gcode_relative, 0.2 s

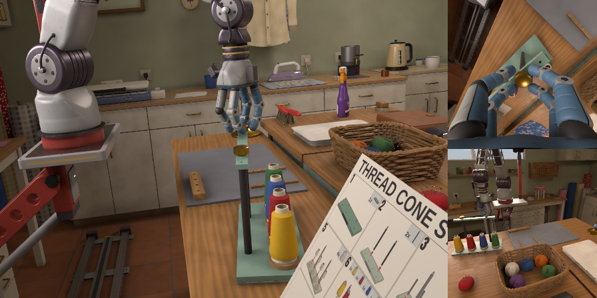R 643 -220 249, 0 -1 -100, 79 62 0, 19, tips 18 -18 146, 18 17 147, -18 17 146, -18 -17 146. Base. Camera 500 -1141 458, 10 96 -27, 99 -13 -8

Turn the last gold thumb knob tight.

G91 G1 X-0.3 Y0.2 Z0.0 A0.4 B0.2 C25.0 S19.1
